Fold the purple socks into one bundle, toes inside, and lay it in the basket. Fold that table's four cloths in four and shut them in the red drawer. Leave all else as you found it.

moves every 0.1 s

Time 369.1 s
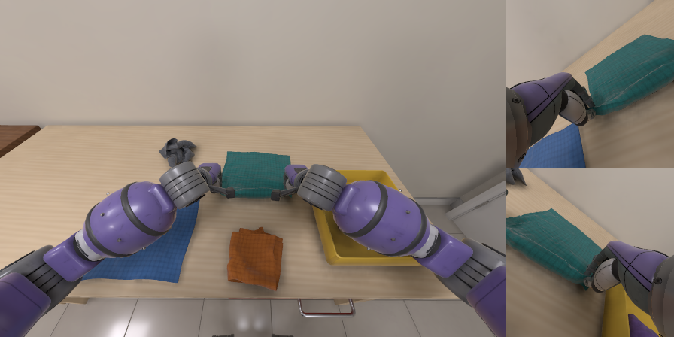C548 R528611326500600509502491600000t516544622i521558625m504555624r488553621e593580262 L471611328500600509499509400000t515457621i520442624m504443624r488445622e408584263 E500548

R500501482501500500500m500497499r500499500 L500501480501500500500
R500500481501500500500r500499500 L500500480
R500500480501500500500 L499500480501500500500
R501500481501500500500m500497499 L499501480501500500500
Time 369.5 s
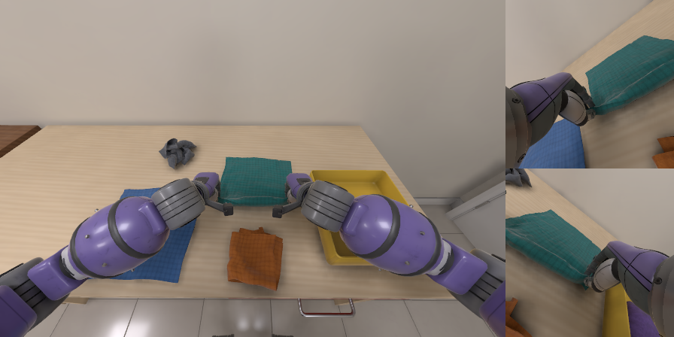C548 R528611317500599511502489599000t516544622i521558625m504555624r488552621e595581257 L471611320500599511499511401000t515457621i520442624m504443624r488445622e405585258 E500548

R501501481501500500500i500491497 L500501479501500500500
R500501481501500500500 L500500480502500500500
R500500484501500500500 L500500484
R500500489t501509496i499491497r500499500 L500500489
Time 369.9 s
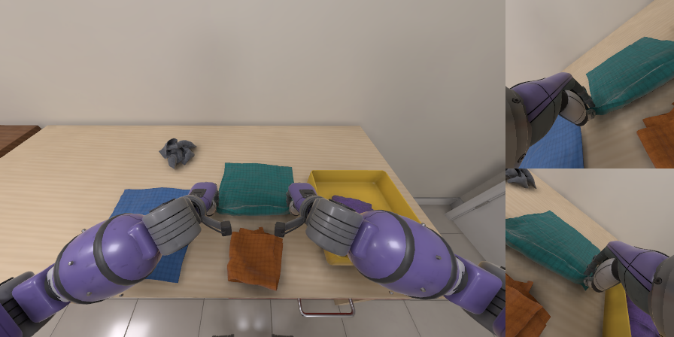C548 R528611311500599513502487599000t516544622i522558625m504555624r488552621e597582253 L471611312500599513499513401000t515457621i520442624m504443624r488445622e403586253 E500548

R500501495 L500500495
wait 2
L500500500
R500499500
R500494501502500500500 L500495501501500500500
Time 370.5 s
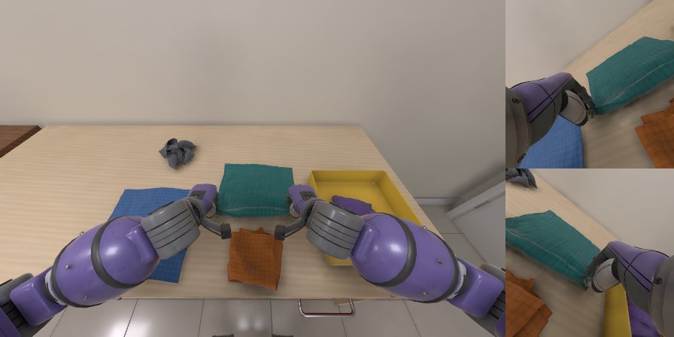C548 R528611309500599512502488599000t516544622i521557625m504554624r488551621e597582252 L471611311500599513499513401000t515457621i520442624m504443624r488445622e403586252 E500548

R500488502503500500500e501496505 L500488502502500500500e499496506
R500482504504500500500e500495508 L500480503504501501500e499495509
R500478505504500500500e499496509 L500476503505501501500e501496510
R499476504505500500500e498496509 L501475503505500500500e502497510
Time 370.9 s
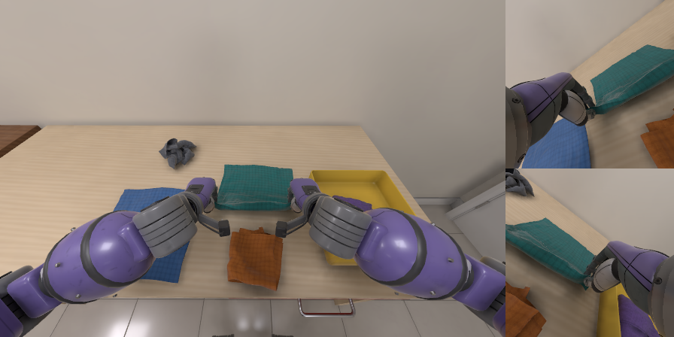C548 R528604311500598518502482598000t516544622i521557625m504554624r488551621e597581255 L471603312500598518498518402000t515457621i520442624m504443624r488445622e403584255 E500548

R499480504504500500500 L501482503
L500492502501500500500
R500498501
hold
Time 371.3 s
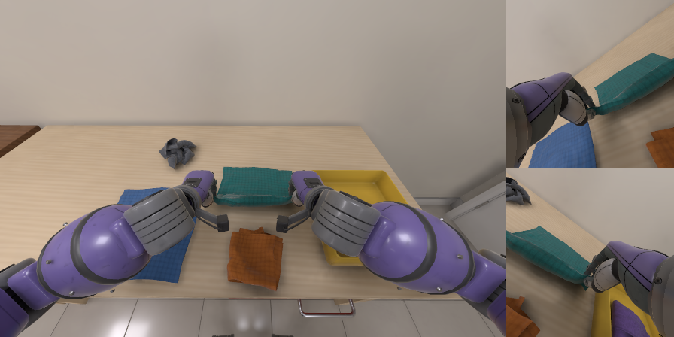C548 R528599312500598521502479598000t516544622i521557625m504554624r488551621e597580257 L471599313500598521499521402000t515457621i520442624m504443624r488445622e403584257 E500548

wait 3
R500500501
R500500502 L500500502 B498500500
R500500503 L500500503 B497500500
R500500504 L500499504 B495500500
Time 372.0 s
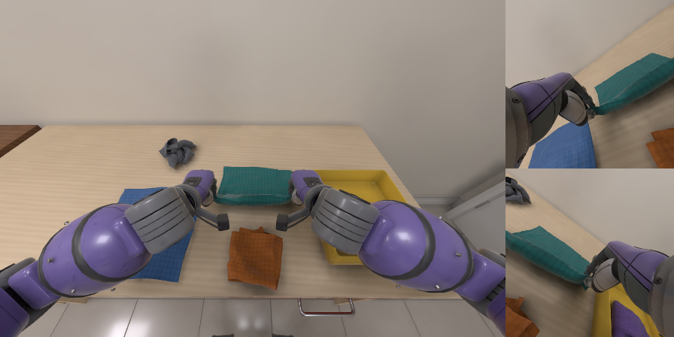C548 R528599313501598521502479598000t516544622i521557625m504554624r488551621e597580257 L471599314500598521499521402000t515457621i520442624m504443624r488445622e403584257 E500548

R500500506 L500499507 B493500500
R500499509 L500500509 B492500500
R500499510 L500500509 B490500500
R500500512 L500500511 B489500500
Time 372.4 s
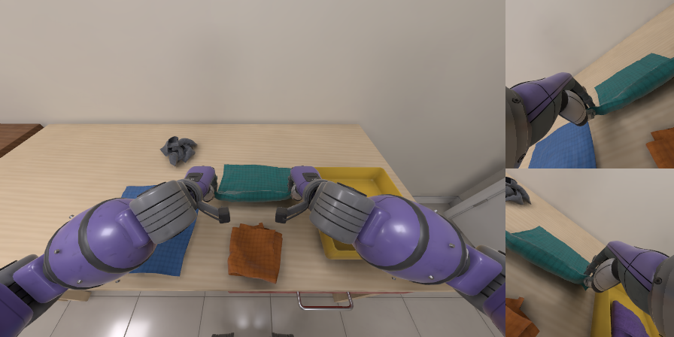C548 R528599316501598521502479598000t516544622i521557625m504554624r488551621e596579258 L471599317500598521499521402000t515457621i520442624m504443624r488445622e404583259 E500548

R500500512 L500500512 B487500499
R500500513 L500500513 B486500499
R499500514501500500500 L500500514 B485500500
R500499515 L500500515 B485500500
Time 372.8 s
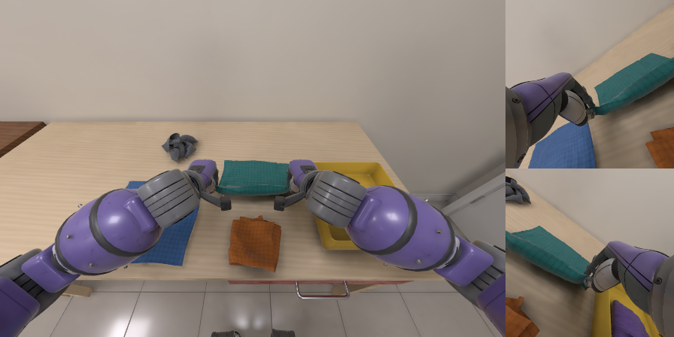C548 R528599322501598521502479598000t516544622i521557625m504554624r488551621e595579261 L471599323500598521498521402000t515457621i520442624m504443624r488445622e405583261 E500548

R500499516 L499500516 B485500500
R500500516 L499499516 B484500499
R500500516 L500499516 B483500500
R500499516 L500500515 B483500500
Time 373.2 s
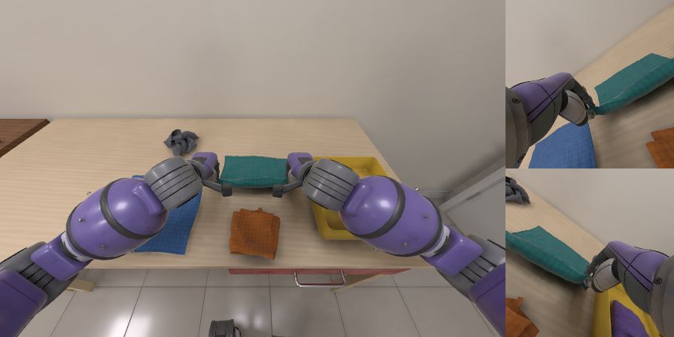C548 R528599328501598522502478598000t516544622i521557625m504554624r488551621e593579262 L471598329500598521498521402000t515457621i520442624m504443624r488445622e407583263 E500548

R500500516e498495508 L500500516e502496508 B484500500
R499501516 L500500516 B485500499
R500500515 L499500515 B485500499
R500500513 L499500514 B486500500
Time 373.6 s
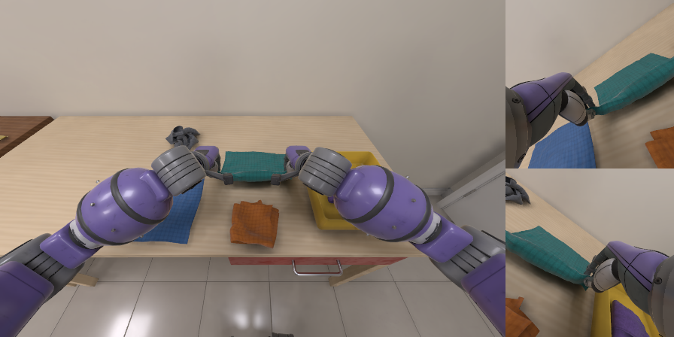C548 R528599336501598522502478598000t516544622i521557625m504554624r488551621e592577266 L471599336500598521498521402000t515457621i520442624m504443624r488445622e408581267 E500548

R500499512 L500500512 B487500500
R499500512500499500500 L500500511 B488500500
R500501511 L500500511 B489500500
R500500509 L500500509 B491500500
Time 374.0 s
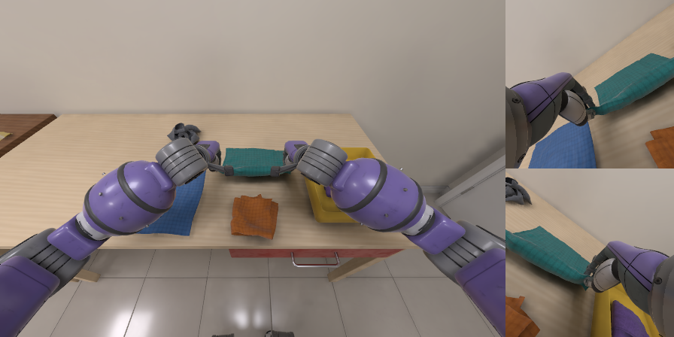C548 R528599340501598521501479598000t516544622i521557625m504554624r488551621e590577268 L471599341500598521499521402000t515457621i520442624m504443624r488445622e410581269 E500548

R500499507 L500500507 B493500500
R500500506 L500500506 B495500500
R500500504 L500500504 B496500500
hold
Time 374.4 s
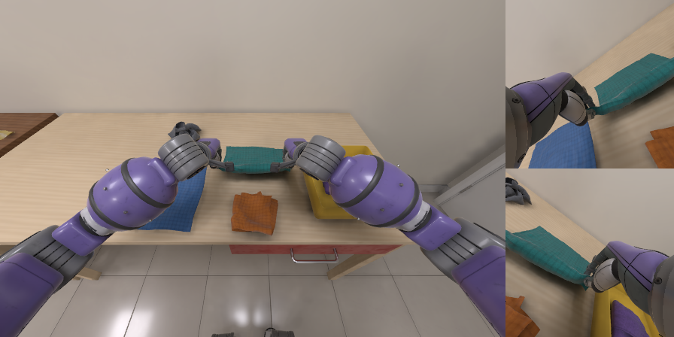C548 R528599343501598522501478598000t516544622i521557625m504554624r488551621e589577269 L471599344500598521499521402000t515457621i520442624m504443624r488445622e411580270 E500548

L500500500
hold
hold
hold
